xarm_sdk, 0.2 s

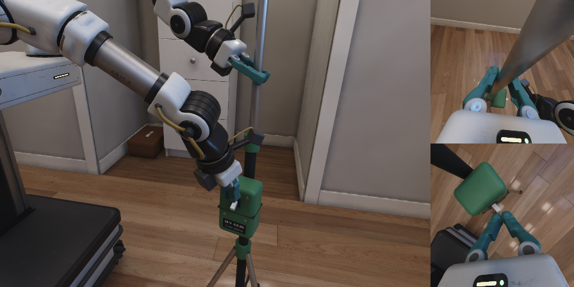R 660 -114 587, 28 32 -91, 76 -65 1, 0. L 692 -11 802, 83 -23 -50, -27 -96 0, 12. Camera 715 -583 904, -17 90 -41, 98 20 2
right.set_servo_cartesian([660.0, -113.8, 587.3, 179.6, -24.8, 49.8])
right.set_gripper_position(0)
left.set_servo_cartesian([692.3, -10.9, 802.0, -179.9, -59.9, -15.9])
left.set_gripper_position(146)

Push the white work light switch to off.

right.set_servo_cartesian([657.4, -121.2, 593.6, 179.6, -24.8, 49.8])
right.set_gripper_position(2)
left.set_servo_cartesian([691.2, -11.3, 801.9, -179.9, -59.8, -15.9])
left.set_gripper_position(619)
